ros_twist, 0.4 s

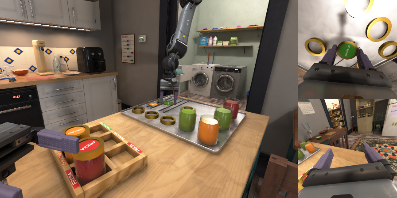R 582 -138 172, 66 74 -10, 75 -66 0, 94. L 183 400 64, 0 0 -100, -58 -81 0, 63. Base. Camera 809 -109 330, -81 50 -30, 52 86 1

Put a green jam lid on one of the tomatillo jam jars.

right_twist: {linear: {x: 0.000, y: 0.000, z: 0.000}, angular: {x: 0.00, y: 0.00, z: 0.00}}
right_gripper: {position: 0.094}
left_twist: {linear: {x: 0.182, y: -0.052, z: 0.100}, angular: {x: 0.00, y: -0.01, z: 1.17}}
left_gripper: {position: 0.053}
cmd_vel: {linear: {x: 0.000, y: 0.000}, angular: {z: 0.000}}
